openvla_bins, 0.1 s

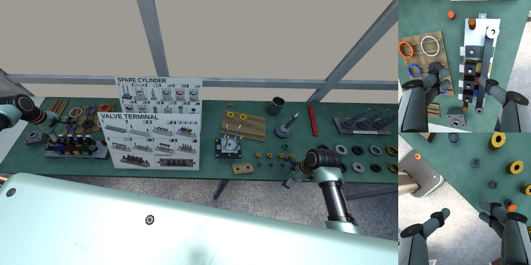R 404 207 726, 0 50 86, 68 -64 37, 53, tips 0 -36 145, 12 35 146, -12 35 146. L -603 1 744, 1 38 93, -2 93 -38, 53, tips 0 36 145, 12 -35 146, -12 -35 146. Base. Camera 788, 0 -51 -86

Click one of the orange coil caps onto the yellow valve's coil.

143 118 135 128 124 121 108 128 128 128 128 128 128 128 128 128 128 128 128 128 128 128 109 128 128 128 128 128 128 128 128 128 128 128 128
